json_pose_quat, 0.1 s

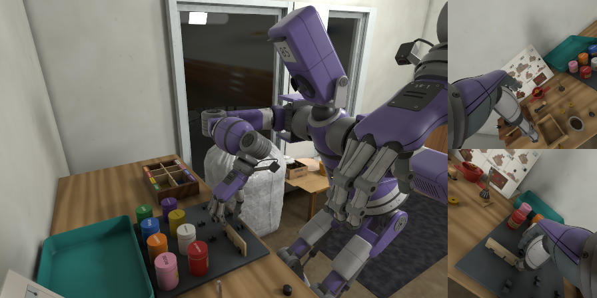R 471 62 82, 0 -1 -100, 98 19 0, 23, tips 15 28 124, 21 66 125, 4 66 125, -13 66 121. L 436 442 359, 0 0 -100, -100 0 0, 96, tips 15 12 123, 21 -106 124, 4 -106 125, -13 -107 122. Base. Camera 700 628 528, -34 -87 -36, -93 37 -3
{"right": {"position": [0.471, 0.062, 0.082], "rotation": [0.001, 0.635, 0.772, -0.002], "gripper": 0.023, "thumb": [0.015, 0.028, 0.124], "index": [0.021, 0.066, 0.125], "middle": [0.004, 0.066, 0.125], "ring": [-0.013, 0.066, 0.121]}, "left": {"position": [0.436, 0.442, 0.359], "rotation": [0.000, 0.707, -0.707, 0.000], "gripper": 0.096, "thumb": [0.015, 0.012, 0.123], "index": [0.021, -0.106, 0.124], "middle": [0.004, -0.106, 0.125], "ring": [-0.013, -0.107, 0.122]}, "base": [0.000, 0.000, 0.000]}

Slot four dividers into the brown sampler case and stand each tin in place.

{"right": {"position": [0.471, 0.062, 0.079], "rotation": [0.000, 0.636, 0.772, -0.001]}}
